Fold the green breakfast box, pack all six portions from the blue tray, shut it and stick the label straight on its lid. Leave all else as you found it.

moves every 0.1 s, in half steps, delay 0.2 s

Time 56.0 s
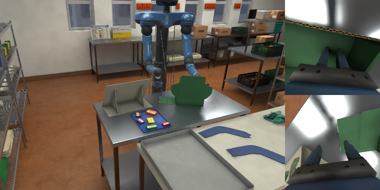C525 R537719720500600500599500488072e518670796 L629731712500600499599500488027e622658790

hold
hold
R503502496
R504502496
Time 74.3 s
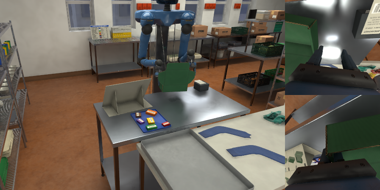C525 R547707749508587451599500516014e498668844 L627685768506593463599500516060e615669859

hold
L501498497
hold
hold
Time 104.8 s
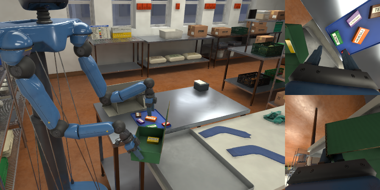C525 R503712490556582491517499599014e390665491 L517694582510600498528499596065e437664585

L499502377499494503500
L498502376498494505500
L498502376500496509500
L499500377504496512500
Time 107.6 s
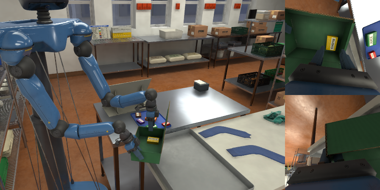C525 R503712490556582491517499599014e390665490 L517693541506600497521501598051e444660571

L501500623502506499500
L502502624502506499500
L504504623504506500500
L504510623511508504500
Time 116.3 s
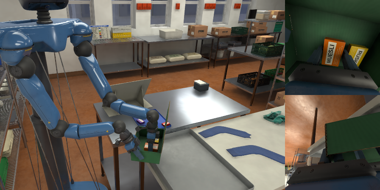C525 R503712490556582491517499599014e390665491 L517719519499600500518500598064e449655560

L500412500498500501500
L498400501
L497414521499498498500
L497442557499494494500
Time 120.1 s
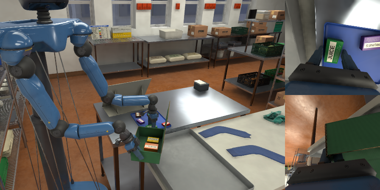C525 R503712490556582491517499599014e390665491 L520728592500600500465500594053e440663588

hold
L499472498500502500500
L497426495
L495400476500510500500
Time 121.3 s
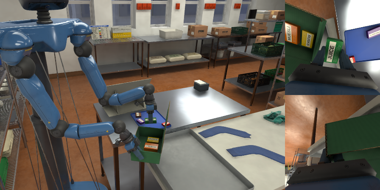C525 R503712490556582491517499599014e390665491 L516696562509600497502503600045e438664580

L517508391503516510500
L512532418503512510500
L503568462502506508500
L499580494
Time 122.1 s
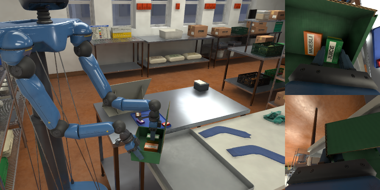C525 R503712490556582491517499599014e390665491 L520711536499600499518501598045e447658568

hold
hold
L498500501500500500514
L498500501500500500510
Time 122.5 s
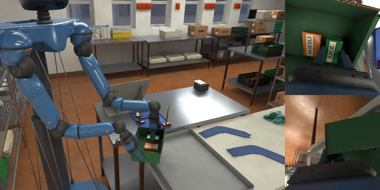C525 R503713490556582491517500599014e390665491 L520712535500600499518501598045e447658568

hold
hold
hold
hold
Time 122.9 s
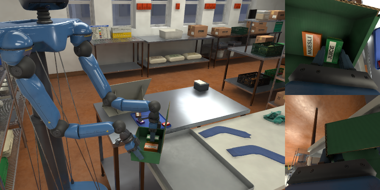C525 R503712490556582491517500599014e390665491 L520712536500600499517501598051e447658568

L498484501
L499458503
L499438503
L498430501499500498500
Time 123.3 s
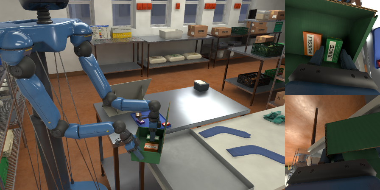C525 R503713490556582491517500599014e390665491 L520710536500600499518501598055e447658568

L499438521499506494500
L497454560497514490500
L494474595497520490500
L495490615497524490500
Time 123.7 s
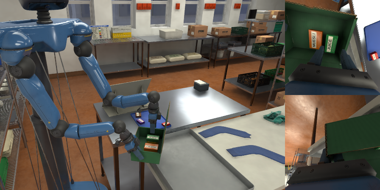C525 R503713490556582491517500599014e390665491 L520696539503600498521501598055e447658569

L495500619500526491500
L493502620503528496500
L492504618504528498500
L490506617504530498500
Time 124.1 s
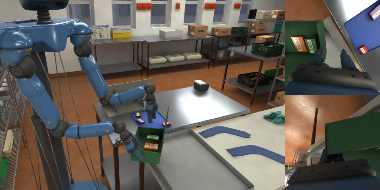C525 R503712490556582491517500599014e390665491 L518694564509599495539501592055e440663579

R500498500 L480512615511536499500
L470518614521542501500
L461524609520548504500
L456528607509552509500
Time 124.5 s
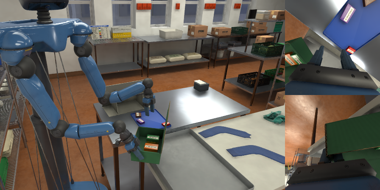C525 R503713490556582491517500599014e390665491 L515696590509600498561496579055e435665587

L453532607502554513500
L453532607499554512500
L452532605498554510500
L452532605500554504500
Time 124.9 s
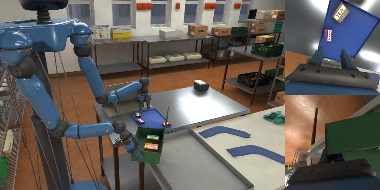C525 R503712490556582491517500599014e390665491 L505702614503600501587497548055e430667592

L459544592500548500500
L469570567502534499500
L481566539503520501500
L491532513
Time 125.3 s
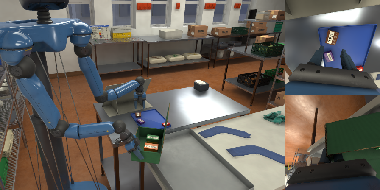C525 R503712490556582491517500599014e390665491 L495712635500600499599500513055e427667597

L499506503502502499500
hold
hold
L499500498
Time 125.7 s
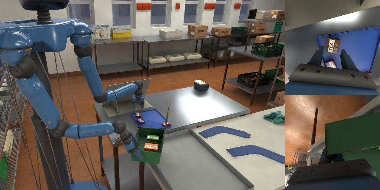C525 R503713490556582491517500599014e390665491 L494718638500600500600500506055e425667597

hold
hold
hold
L500524500500500500513
L500548500
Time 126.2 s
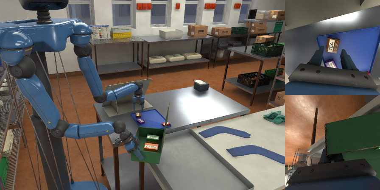C525 R503712490556582491517500599014e390665491 L494718638500600500600500507055e425667597

L500552500
L500544500
L500524500
L500506500
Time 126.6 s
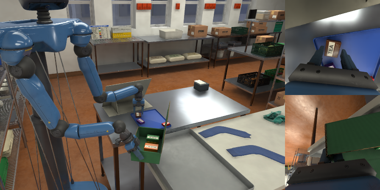C525 R503712490556582491517500599014e390665491 L494727638500600500600500507055e425667597

hold
hold
hold
hold
hold
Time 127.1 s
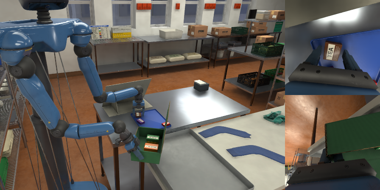C525 R503712490556582491517500599014e390665491 L494730638500600500600500507068e425667597

hold
L498498501
L499498503
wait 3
L499498498500500500472
hold
L500500500
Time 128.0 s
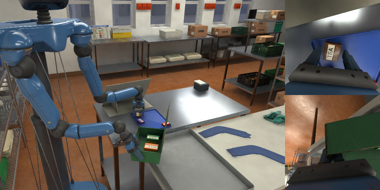C525 R503712490556582491517500599014e390665491 L494730638500600500600500507068e425667597

hold
hold
hold
hold
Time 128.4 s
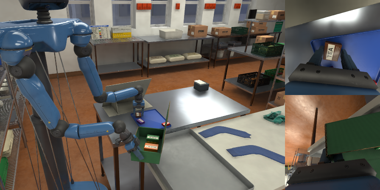C525 R503712490556582491517500599014e390665491 L494730638500600500600500507050e425667597

hold
L499470498500498500493
L501416493500496500504
L513396469500484500500
L528414432498464501500
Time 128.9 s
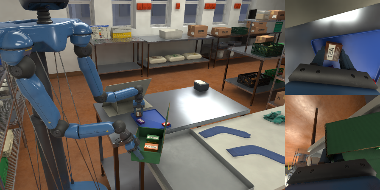C525 R503713490556582491517500599014e390665491 L494727638500600500600500507046e425667597

L541436403498450501500
L547450389500444500500
L550458385500444496500
L550460385502442490500
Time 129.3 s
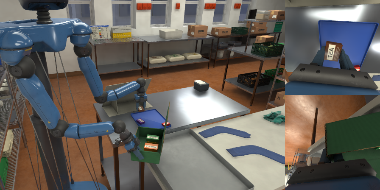C525 R503712490556582491517500599014e390665491 L500708625500600500595499531047e428667595

L547460384496442488500
L544460384486444489500
L536468381483450493500
L525478376487460497500
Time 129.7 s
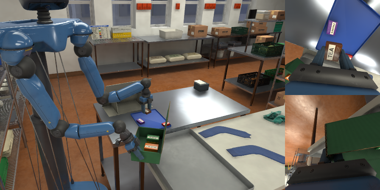C525 R503713490556582491517500599014e390665491 L511699600506600502573494568047e432666589

L511490371494468501500
L503496369496474500500
L498500367496478502500
L496500368498478505500
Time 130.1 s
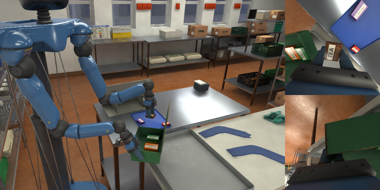C525 R503712490556582491517500599014e390665491 L517694573509600497548499588047e437664583

L497500369500478509500
L497500369500478513500
L499506373502478513500
L499518382502480508500
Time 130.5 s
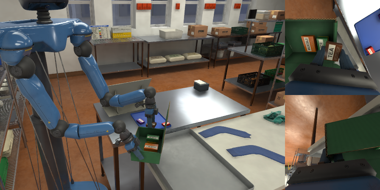C525 R503712490556582491517500599014e390665491 L517694544506600498532500595047e443661572

L496542412499486503500
L497570459498494501500
L497578490
L498564501
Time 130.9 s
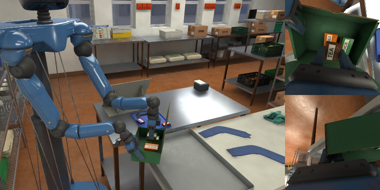C525 R503713490556582491517500599014e390665491 L517699520499600500519500598047e449655560

L497540504
L498516501
hold
hold
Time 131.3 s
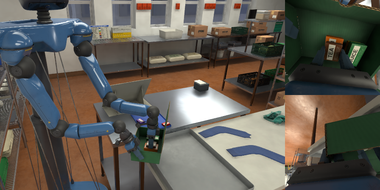C525 R503712490556582491517500599014e390665491 L517713519499600499518501598047e449655560

L498500501
L499500503500500500514
L499500503500500500510
hold
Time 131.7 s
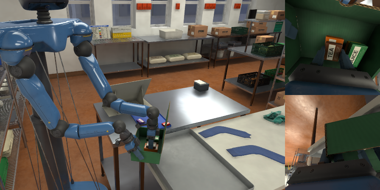C525 R503713490556582491517500599014e390665491 L517713518499600499518501598047e448655560

hold
hold
hold
hold
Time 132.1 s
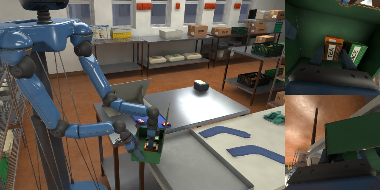C525 R503712490556582491517500599014e390665491 L517713519499600499518501598061e448655561

hold
L500480500
L500450500497500499500
L500430500
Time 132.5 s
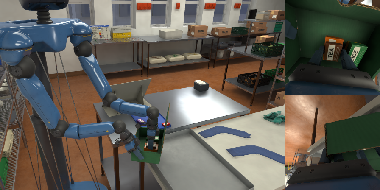C525 R503712490556582491517500599014e390665491 L516713519499600499518501598057e448655560

L498428501
L501438524500502500500
L501456564499506498500
L500476598499510494500
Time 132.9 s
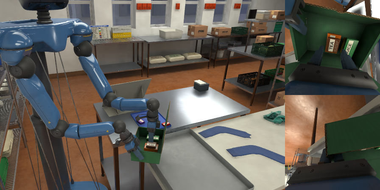C525 R503713490556582491517500599014e390665491 L517698519500600498518502598057e449655560

L499492619497512490500
L499502628497512490500
L499504628499512489500
L500502625501514493500
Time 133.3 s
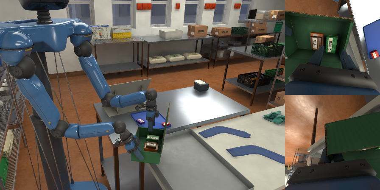C525 R503713490556582491517500599014e390665491 L517694541505600495526503597057e444660570

L499502623503514496500
L495508623504516498500
L486516623504520498500
L473524619505528502500
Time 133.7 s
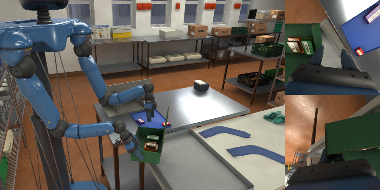C525 R503712490556582491517500599014e390665491 L517695569510599495536502593057e437664581

L456536612508538507500
L446542606509546509500
L442546603510548511500
L448560589509542509500
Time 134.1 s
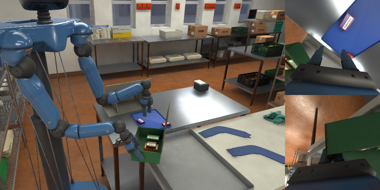C525 R503712490556582491517500599014e390665491 L509701595505600496558500582057e431666588

L463582564504532504500
L477576539503520501500
L490538516
hold
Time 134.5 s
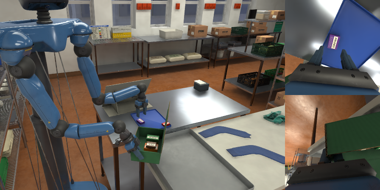C525 R503712490556582491517500599014e390665491 L499716611500600499578501562057e424668591

hold
hold
hold
L498520501500502500500
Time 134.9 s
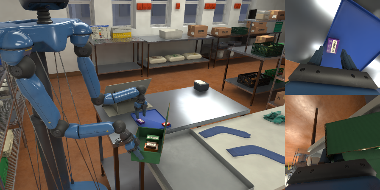C525 R503713490556582491517500599014e390665491 L499718613500600500579500561057e422668591

L499542503
L499546503
L500536500
L499520498
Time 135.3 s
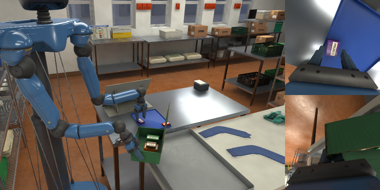C525 R503712490556582491517500599014e390665491 L499724613500600500580500560057e422668591

hold
hold
L498498501
L498500501500500500478
hold
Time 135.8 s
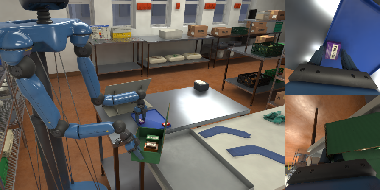C525 R503712490556582491517500599014e390665491 L499728613500600500580500560057e422668591

hold
L500498500
hold
hold
L500490500
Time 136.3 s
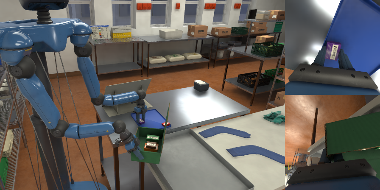C525 R503713490556582491517500599014e390665491 L499728613500600500580500560041e422668591

L504444494500498500492
L509400482500492500500
L526400453497478499500
L544418422496462497500
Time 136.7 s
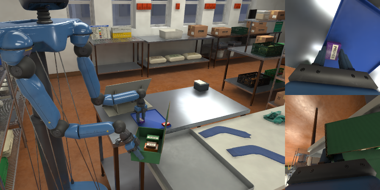C525 R503713490556582491517500599014e390665491 L499723612500600500579500561041e422668590

L553432406495454494500
L555440401491454491500
L552450393491456491500
L542460387493460495500
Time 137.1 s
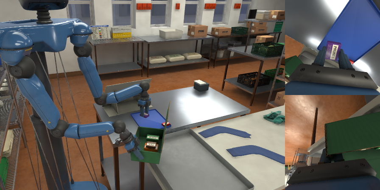C525 R503712490556582491517500599014e390665491 L508704597503600499562499579041e429667589

L526474379496470500500
L515488374498478505500
L509496372499480507500
L509498370500482509500
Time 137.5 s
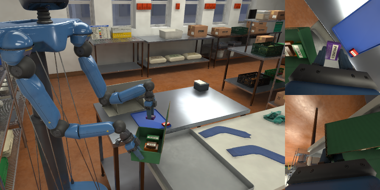C525 R503712490556582491517500599014e390665491 L517696573508600496536501593041e438664583

L507504376500484509500
L506514387500484509500
L503536431500490504500
L500556478
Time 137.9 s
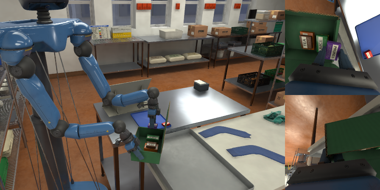C525 R503713490556582491517500599014e390665491 L519696545501600498522502597041e446659572

L497552499
L497534504
L499516503
L498506501
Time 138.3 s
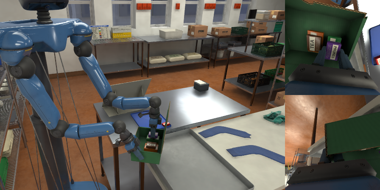C525 R503713490556582491517500599014e390665491 L520706535499600498518502598041e448658568

hold
hold
L500500500500500500514
L498498501500500500510
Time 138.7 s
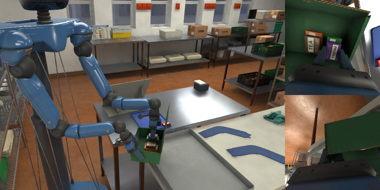C525 R503713490556582490517500599014e390665491 L520708536499600498518502598041e447658568

L498498501
hold
hold
hold
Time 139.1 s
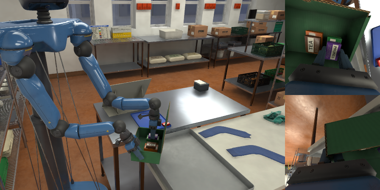C525 R503713490556582490517500599014e390665491 L520708536499600498518502598042e447658568

hold
hold
L498496501
L499478503
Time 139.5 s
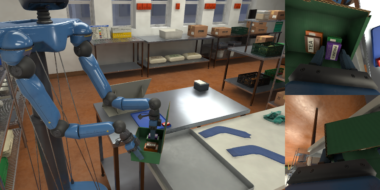C525 R503713490556582490517500599014e390665491 L520708535499600498518502598051e447658568

L501458502
L500454500
L499458507
L506462539498494496500
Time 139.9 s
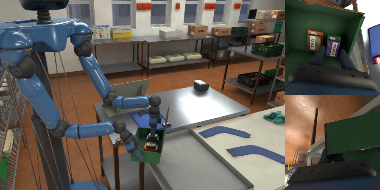C525 R503713490556582490517500599014e390665491 L520702536500600498518502598051e448658568

L514470576497488495500
L517484601498486496500
L520498611499484498500
L521502613500482500500
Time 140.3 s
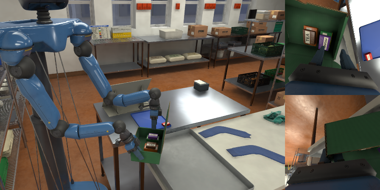C525 R503713490556582491517500599014e390665491 L522695547502600497512503599051e448659572

L521504613503482501500
L528510609504478504500
L537516605504472507500
L550526596503462505500
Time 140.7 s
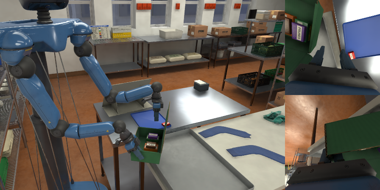C525 R503712490556582490517500599014e390665491 L527696572502600497499503600051e448659581

L562538587503452501500
L568544582504448498500
L566548577504450498500
L550562555502462499500
